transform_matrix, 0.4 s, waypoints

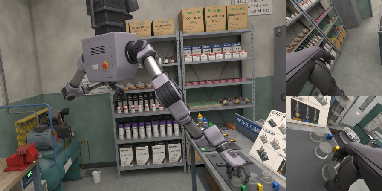R 94 -671 36, 0 0 -100, -18 -98 0, 56, tips 15 11 125, 24 82 125, 5 82 126, -11 40 66, -27 38 59. L 401 362 323, 0 0 -100, -100 0 0, 96, tips 15 12 123, 26 -105 124, 5 -106 125, -16 -106 122, -40 -102 103. Base. Camera -932 -1012 583, 76 64 -13, 64 -77 -8
right matrix: 0.984 -0.177 0.001 0.094 -0.177 -0.984 -0.003 -0.671 0.002 0.003 -1.000 0.036; gripper: 0.056; thumb: 0.015 0.011 0.125; index: 0.024 0.082 0.125; middle: 0.005 0.082 0.126; ring: -0.011 0.040 0.066; little: -0.027 0.038 0.059
left matrix: 0.000 -1.000 0.000 0.401 -1.000 0.000 0.001 0.362 -0.001 0.000 -1.000 0.323; gripper: 0.096; thumb: 0.015 0.012 0.123; index: 0.026 -0.105 0.124; middle: 0.005 -0.106 0.125; ring: -0.016 -0.106 0.122; little: -0.040 -0.102 0.103
base: 0.000 0.000 0.000

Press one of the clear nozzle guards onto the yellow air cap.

right matrix: 0.984 -0.177 0.001 0.094 -0.177 -0.984 -0.005 -0.671 0.002 0.005 -1.000 0.035; gripper: 0.048; thumb: 0.015 0.016 0.125; index: 0.024 0.077 0.125; middle: 0.005 0.076 0.126; ring: -0.012 0.040 0.066; little: -0.027 0.037 0.059
left matrix: 0.000 -1.000 0.000 0.401 -1.000 0.000 0.000 0.362 0.000 0.000 -1.000 0.323
